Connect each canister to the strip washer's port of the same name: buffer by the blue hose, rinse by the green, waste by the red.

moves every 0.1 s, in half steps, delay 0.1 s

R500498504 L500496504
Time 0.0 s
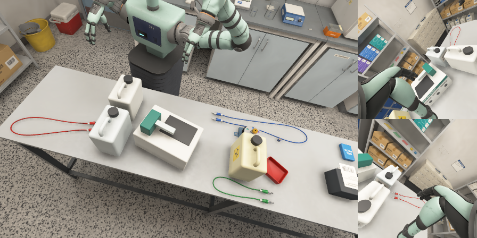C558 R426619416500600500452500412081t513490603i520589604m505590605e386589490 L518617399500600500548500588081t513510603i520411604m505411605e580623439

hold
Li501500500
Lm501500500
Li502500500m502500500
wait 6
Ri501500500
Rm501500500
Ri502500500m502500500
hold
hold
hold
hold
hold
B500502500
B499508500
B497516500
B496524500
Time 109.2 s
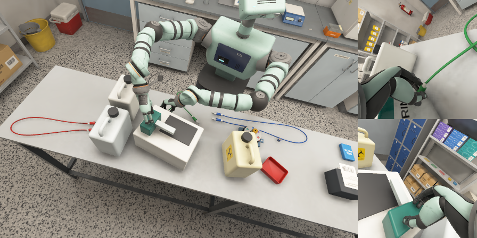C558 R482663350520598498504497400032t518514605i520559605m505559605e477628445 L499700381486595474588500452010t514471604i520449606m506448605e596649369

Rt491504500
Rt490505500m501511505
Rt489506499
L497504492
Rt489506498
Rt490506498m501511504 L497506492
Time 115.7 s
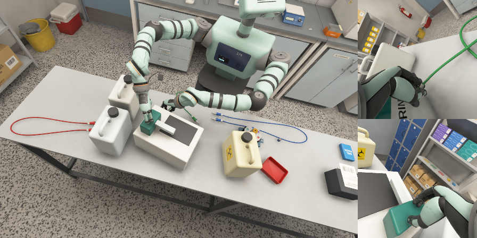C558 R481663351519598496504495400027t511521604i520559605m505562606e476629445 L499701381487597477586500449004t518467603i522453605m506449606e596652370

Rm500506504
hold
Rt503494501m500506504 L492498465
L494496463
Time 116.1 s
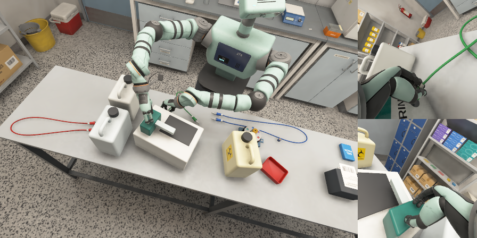C558 R482663350520598496504495400031t516517605i520559605m505562605e476629445 L499701381487597477586500449004t518467603i522453605m506449606e596652370

Rt500496501m500505504 L494496461
hold
Rt498498500 L492498463t505455462i491528484m497530480
Rt497499500m501503503 L490500463
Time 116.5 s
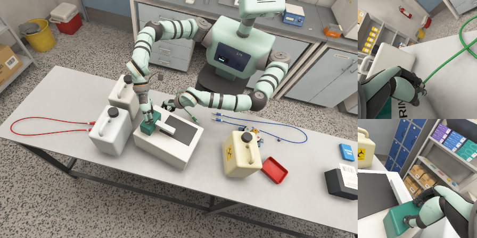C558 R482663351520598496504495400033t518515605i520559605m505562606e476629445 L500700381487597478586500449004t518466603i522452605m506448607e596652369

Rt496500500 L490502463
Rt495501500 L492502465
R499544490t494502500m501503503 L493494469
Rt493504500m500504504 L497484475t501464466
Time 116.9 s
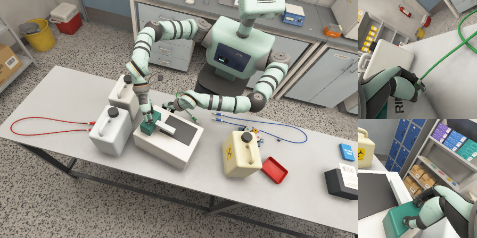C558 R482663350520598497504496400034t518513605i520559605m506560605e476629445 L499703379487596477586499450000t522458600i521452605m506455605e596653370

Rt492506500 L495480475t501464467i492529483
R501540494t492508499 L493480475
Rt491509499 L491478475
Rt491509499
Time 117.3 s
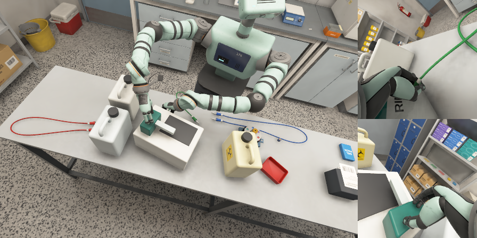C558 R482663350520598497504496400032t516515605i520559605m505560605e477629445 L499703378487596476586499449000t522457600i521452605m506455605e596653370

Rt492508499
Rt493506499
Rm500503503
hold
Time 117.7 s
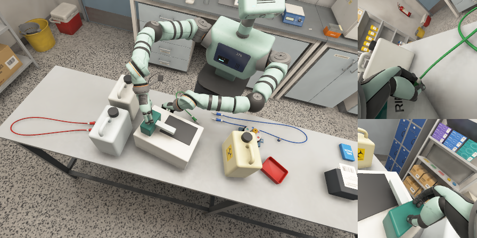C558 R482663350520598497504496400025t511522604i520559605m506561606e477628445 L499703378487596476586499450000t522457600i521452605m506455605e595653370

Rt496501499 L497480477t500465469i492529484m497523483
R498540496t496500499m499502503 L498484486t498469475i493526486m498521486
Rt496499500 L496492496t498476484i495520491m498516490
Rt497498500 L496492498t499489495i498509497m499507497
Rt498498501 L496492496t501500500i501500500m500499500
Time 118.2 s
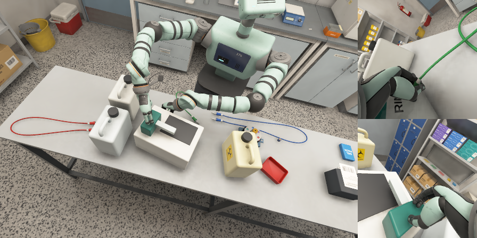C558 R482663349520598496504495400025t510522603i520559605m506560605e476629445 L499703379487596476587499450000t521458600i521452606m505456604e595653370

Lt501500499i501499500m500498500
Rt499498501 Lt501500499i500499500
Rt500498501m499504504 Lt500501499i499499499m500499499
Rt500497501 Lt499504500i499497499m500497499
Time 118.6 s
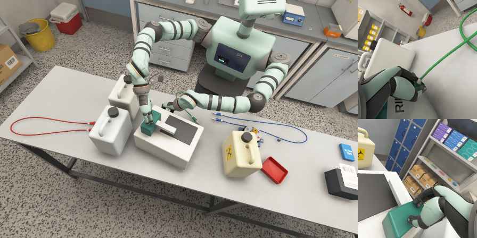C558 R482663349520598497504496400025t510521604i520559605m506559605e477628445 L499703379487596476587500451000t523460601i522449606m506452606e595652370

R496538500t501497501 Lt494515502i500491499m500491499
Rm499505504 L498498498t491519503i499491500m500490499
Rt502497501 Lt492515503i499496500m500492499
Rt502496501m498506503 Lt495507502m500497500
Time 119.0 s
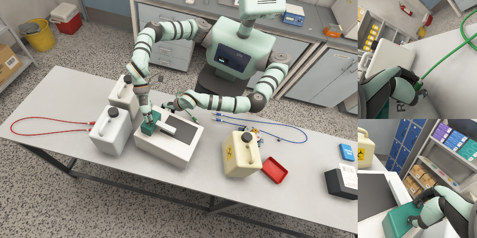C558 R482663349520598497505496400025t510521604i520559605m506558605e477629445 L499702378487596477587500451017t518472603i521442605m506443605e595652370

Rt503496501 Lm500501500
R496538502 Li500501500
Rt504495501 L498500502488500503500
Rm498506503 L499498506473502507500
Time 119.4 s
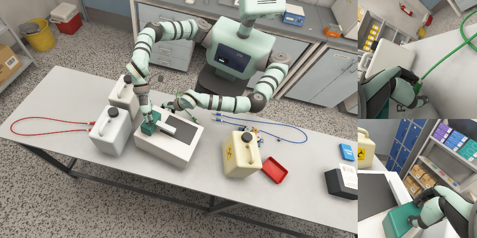C558 R482663349520598497505496400025t510521604i520559605m505559605e477629445 L499702379486596475587500451025t513479605i520442605m506441605e595652370

Rt505494502m498506504 L501494508469502508500
L501496510467502508500
Rt506493502m498507504 L501496510467504510500
Rt507493501 L501498508467504510500
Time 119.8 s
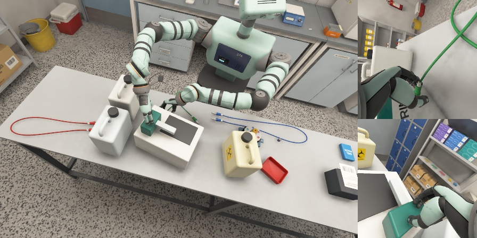C558 R482663349520598497505496400025t510522604i520559605m505559605e477629445 L499701380479586453587494450025t513479605i520442605m506442605e596647369

Rt507492501 L500500504467502508500
Rt507492501 L498502502467502508500
Rm499507504 L498502502465502510500
L498504502465502510500
